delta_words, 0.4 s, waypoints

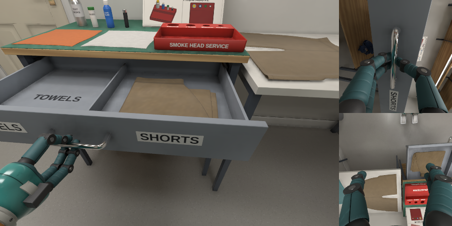R 294 -138 231, 0 100 0, -99 0 10, 126, tips 0 -75 146, 12 74 147, -12 74 147. L -223 265 214, 9 17 98, 1 -99 17, 0, tips 0 5 143, 12 -8 146, -12 -8 146. Base. Head 6 40. Camera 1040, 0 65 76, 100 0 0

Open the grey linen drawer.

R right 1 up 1 near 2 tipaway 0 L up 3 near 19 tipaway 0t500481488i500519489m500519489 B500500500
